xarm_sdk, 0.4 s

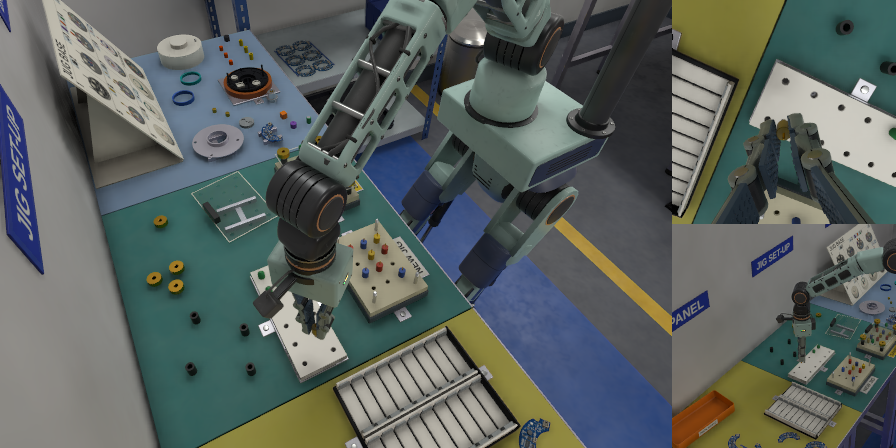R 583 218 110, 0 1 -100, 62 -79 -1, 11. Base. Camera 724 527 756, -32 -56 -77, -87 49 0
arm.set_servo_cartesian([583.0, 217.7, 109.6, -179.7, -0.5, 38.0])
arm.set_gripper_position(70)
base.move(0.0, 0.0, 0.0)

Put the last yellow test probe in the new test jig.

arm.set_servo_cartesian([487.6, 185.9, 114.0, -179.7, 0.2, 46.4])
arm.set_gripper_position(0)
base.move(-0.2, 0.2, 0.0)
